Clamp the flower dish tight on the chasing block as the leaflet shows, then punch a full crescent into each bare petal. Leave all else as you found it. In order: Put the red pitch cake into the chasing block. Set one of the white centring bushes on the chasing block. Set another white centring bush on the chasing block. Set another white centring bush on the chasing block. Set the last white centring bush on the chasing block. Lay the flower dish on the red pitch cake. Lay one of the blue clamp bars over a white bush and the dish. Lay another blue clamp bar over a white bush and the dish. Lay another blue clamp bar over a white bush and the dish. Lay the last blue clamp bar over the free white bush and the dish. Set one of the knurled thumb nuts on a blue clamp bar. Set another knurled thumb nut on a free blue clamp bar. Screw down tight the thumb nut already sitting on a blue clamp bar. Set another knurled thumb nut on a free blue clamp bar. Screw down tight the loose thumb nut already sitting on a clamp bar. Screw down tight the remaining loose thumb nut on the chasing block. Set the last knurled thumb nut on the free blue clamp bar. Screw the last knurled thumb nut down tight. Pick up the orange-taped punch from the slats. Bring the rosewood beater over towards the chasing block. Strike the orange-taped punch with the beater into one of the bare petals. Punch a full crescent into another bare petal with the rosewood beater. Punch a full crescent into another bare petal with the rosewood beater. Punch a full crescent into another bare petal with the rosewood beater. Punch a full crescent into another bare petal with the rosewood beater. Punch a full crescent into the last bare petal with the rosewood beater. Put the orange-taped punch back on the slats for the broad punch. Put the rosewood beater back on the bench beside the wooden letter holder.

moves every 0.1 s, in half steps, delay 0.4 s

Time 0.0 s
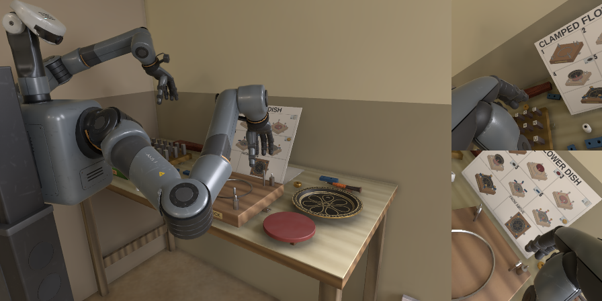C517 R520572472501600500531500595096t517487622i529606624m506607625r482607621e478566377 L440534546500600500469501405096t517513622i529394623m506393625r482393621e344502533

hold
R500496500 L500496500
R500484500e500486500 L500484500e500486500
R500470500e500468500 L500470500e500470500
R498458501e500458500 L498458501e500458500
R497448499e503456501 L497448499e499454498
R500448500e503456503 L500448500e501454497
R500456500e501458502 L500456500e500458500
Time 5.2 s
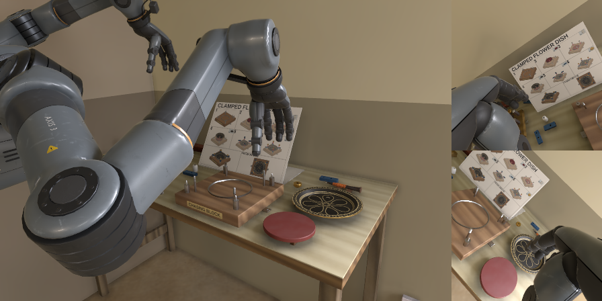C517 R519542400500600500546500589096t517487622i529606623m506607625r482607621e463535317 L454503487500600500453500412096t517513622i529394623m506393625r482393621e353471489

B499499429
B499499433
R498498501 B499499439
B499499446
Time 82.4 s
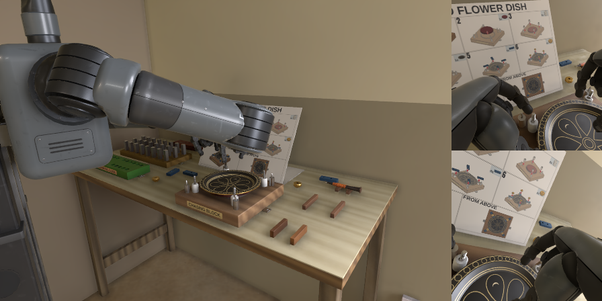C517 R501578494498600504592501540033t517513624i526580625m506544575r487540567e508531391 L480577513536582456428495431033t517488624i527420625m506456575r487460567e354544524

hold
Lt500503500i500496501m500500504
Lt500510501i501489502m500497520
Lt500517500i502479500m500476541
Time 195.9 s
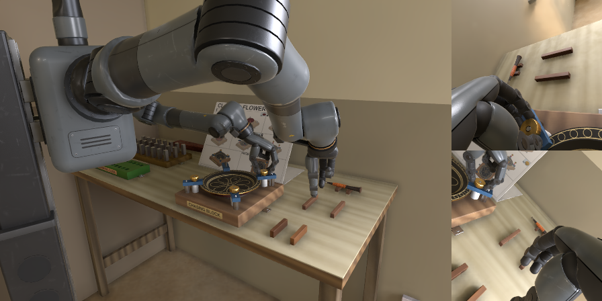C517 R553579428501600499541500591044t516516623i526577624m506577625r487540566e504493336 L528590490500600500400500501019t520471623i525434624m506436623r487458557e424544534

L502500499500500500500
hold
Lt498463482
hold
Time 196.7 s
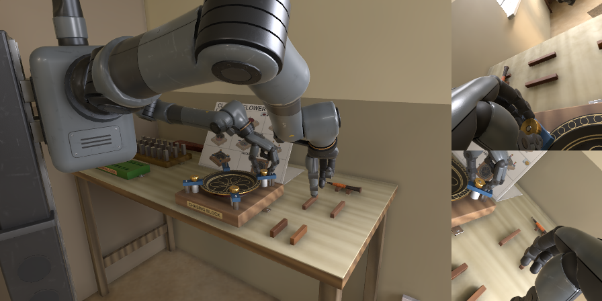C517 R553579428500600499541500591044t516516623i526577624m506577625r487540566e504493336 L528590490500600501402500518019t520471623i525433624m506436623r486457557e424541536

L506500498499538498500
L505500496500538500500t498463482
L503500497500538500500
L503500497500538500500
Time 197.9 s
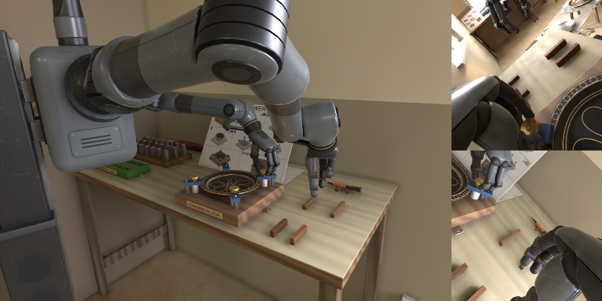C517 R553579428500600499541500591044t516516623i526577624m506577625r487540566e504493336 L529590491500600501431500572018t516470622i525432624m506438623r486457557e429532538

R496498501 L483502493t509492497i499511497m500504498r500501502
R497498503 L478502491t509514506i500496500m500491501r500502506
L478502491t506532509i501486501m500482503r500501507
L478502491t506537509i501485501m500483502
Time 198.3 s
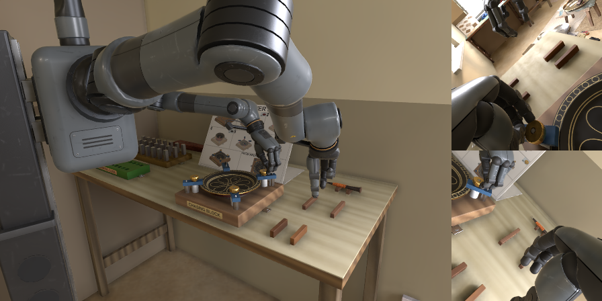C517 R554580428500600499541500591044t516516623i526577624m506577625r487540566e504493336 L530590490501600500433500574000t507449614i525438623m506443621r486457557e431532537

R491494499 Lt509542508r500501505
Lt513538505i500496500m500496500
Lt513527501
R504502501 L503504501500496500500t505501501
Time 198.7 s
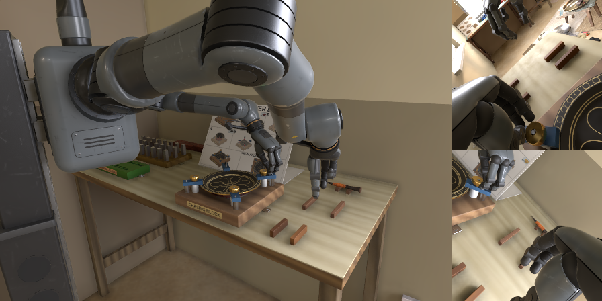C517 R554580429500600499541501591044t516516623i526577624m506577625r487540566e504493336 L530589489502600500433501574008t505455616i526430624m506430624r487459563e430531538

R505502496 L504502499500484500500t500490500
L499502498500468500500t497487500
L496500499500454500500t498492500
L496502501500448500500
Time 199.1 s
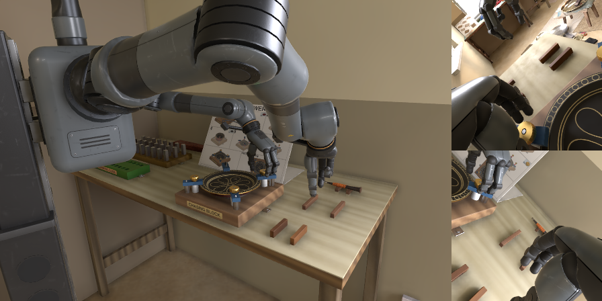C517 R553579429501600499540500591044t516516623i526577624m506577625r487540566e504493336 L527590489500600500433500574058t519497623i526423625m506423625r487460567e429532538

L498504501500446500500
R500500500 L500504500500444500500
L500502500500444500500
L498504505502442499500e497530484
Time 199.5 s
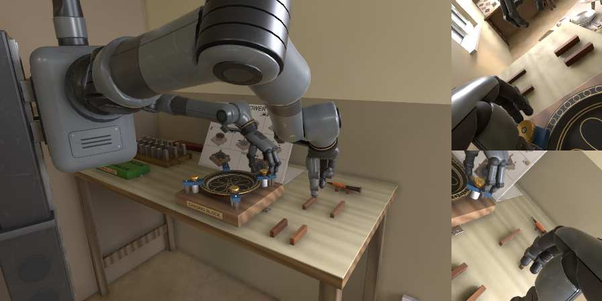C517 R553579428500600500541500591044t516516623i526577624m506577625r487540566e504493336 L527590489500600501416500554045t517485623i526423625m506423625r487460567e426533539

L500506511503442501500
R500502506 L500508511501444502500
L498506507500452500500m500499501
R502500499 L496508501501464502500
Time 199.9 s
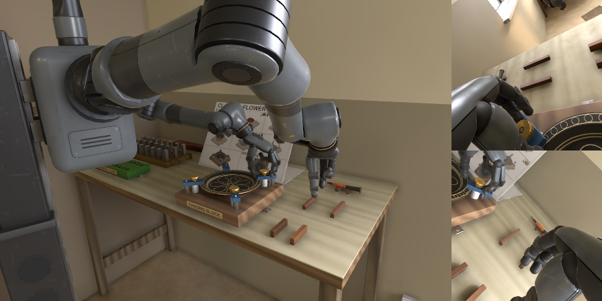C517 R553579428500600500541500591044t516516623i526577624m506577625r487540566e504493336 L527591488500600500401500517044t517484624i526423625m506424624r487460567e423540537

L497508499501480502500
L500508500
R500500500
Lt500497500i500502500m500503500
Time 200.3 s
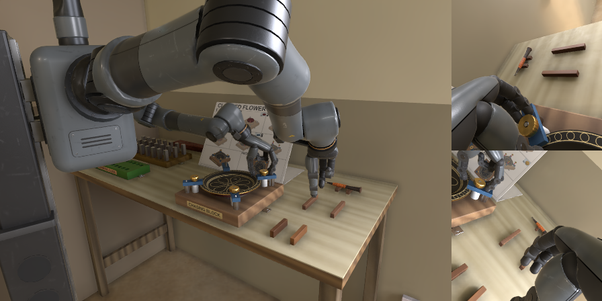C517 R553580429500600499541500591044t516516623i526577624m506577625r487540566e504493336 L527591490501600500402501479044t517484624i526423625m506423625r487460567e424546533

Lt500492500i499508500m500508500
Lt500488500i499511500m500512500
Lt500488500i499512500m500512500
Li500502500m500501500
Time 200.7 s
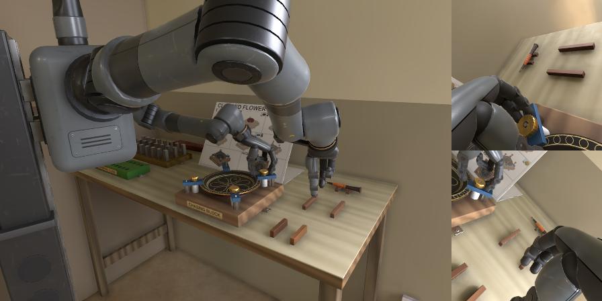C517 R553579428501600500541500591044t516516623i526577624m506577625r487540566e504493336 L527591489501600500404501473043t517484624i526424625m506423625r487460567e425547531

Lt501494498i500505498m500504498r500500499
Lt502482493i499511496m500511495r500500497
Lt504469485i498521493m500519491
Lt504469485i498523493m500521491r500500497
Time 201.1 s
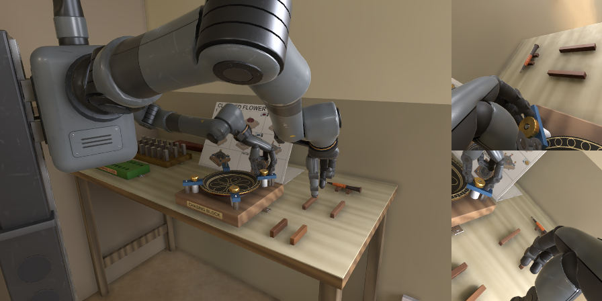C517 R553580428500600499541500591044t516516623i526577624m506577625r487540566e504492336 L528591490502600500404502473025t517472624i526430626m506431626r487460567e425547531

Lt505468485i498524493m500521491r500500497
Lr500500497
Lr500500497
Lm500520492r500500497
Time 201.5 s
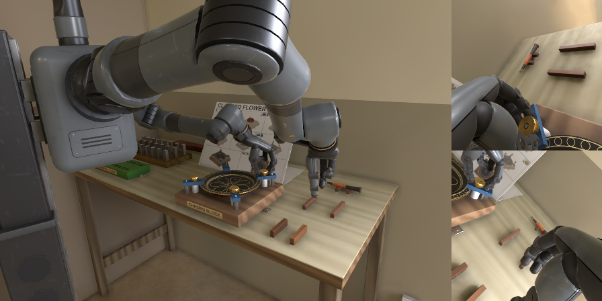C517 R553580428500600499541500591044t516516623i526577624m506577625r487540566e504493336 L527591490501600500404501473020t517468622i526429624m506432624r487460564e425547531

L496506499501504504500
L500504500500518506500t505468484r500499497
L504502499500532506500
L504502499499538504500
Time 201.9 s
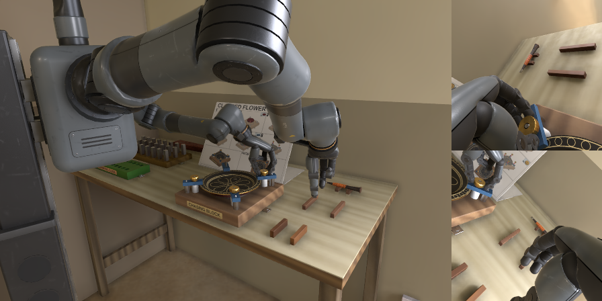C517 R553580428500600499541500591044t516516623i526577624m506577625r487540566e504492336 L527591490502600500404502473020t517468622i526430624m506432624r487460560e425547531

L501502497499538503500t503466483m500518492r500499499
L499502498501530502500
L499502496501520502500
L500500500500496500500
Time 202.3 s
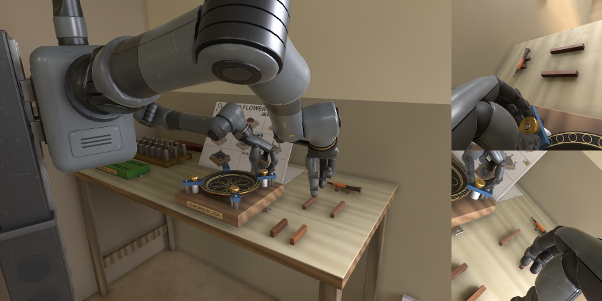C517 R553579428500600499541500591044t516516623i526577624m506577625r487540566e504493336 L528591490500600501401500487020t518469623i526431624m506434624r487459557e425545533

hold
hold
Lt499466483m500516493r500499500
hold
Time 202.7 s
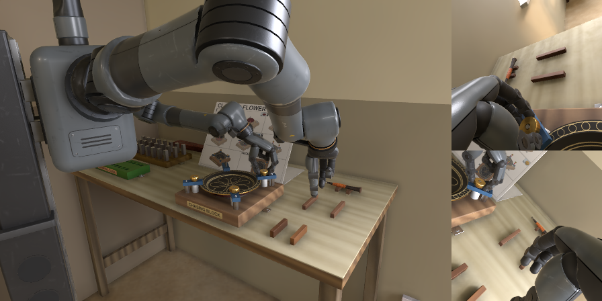C517 R553579428500600499541500591044t516516623i526577624m506577625r487540566e504493336 L528591490500600501400499504019t521469622i526431624m506435624r487458557e424542535

L501498497500504500500
L505496496500518500500
L506494498499530498500
R500500500 L506494498499536498500
L505494496500538500500
